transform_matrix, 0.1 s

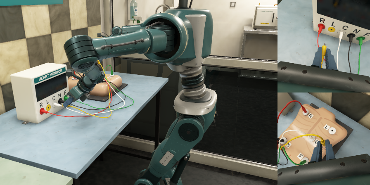R 603 -269 166, 39 42 -82, 76 -65 4, 11. L 467 264 93, 70 8 -71, 10 -100 -1, 12. Base. Camera -223 1132 538, 35 -87 -35, -93 -37 1
right matrix: 0.512 0.763 0.395 0.603 0.637 -0.646 0.421 -0.269 0.576 0.036 -0.817 0.166; gripper: 0.011
left matrix: 0.705 0.095 0.703 0.467 0.057 -0.995 0.077 0.264 0.707 -0.014 -0.707 0.093; gripper: 0.012
base: 0.000 0.000 0.000

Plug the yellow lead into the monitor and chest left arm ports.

right matrix: 0.504 0.721 0.476 0.651 0.516 -0.693 0.504 -0.258 0.693 -0.009 -0.721 0.156; gripper: 0.000
left matrix: 0.712 0.015 0.702 0.505 0.006 -1.000 0.015 0.254 0.703 -0.007 -0.712 0.070; gripper: 0.000
